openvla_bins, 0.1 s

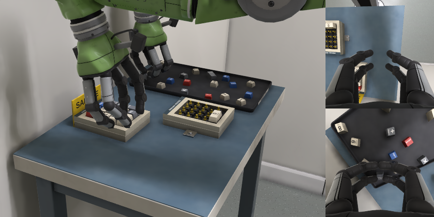R -25 -91 1146, 9 85 52, 59 37 -72, 0, tips 18 -10 128, 18 5 127, -18 13 131, -18 -13 131. L -68 9 769, 30 87 39, -42 49 -77, 30, tips 18 23 146, 18 -23 147, -18 -23 147, -18 23 147. Base. Camera 452, 2 -90 -44

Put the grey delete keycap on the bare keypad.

137 128 115 128 140 134 0 128 128 128 128 128 128 128 128 128 128 128 128 128 128 128 128 128 128 60 128 128 128 128 128 128 128 128 128 128 128 128 128 128 128
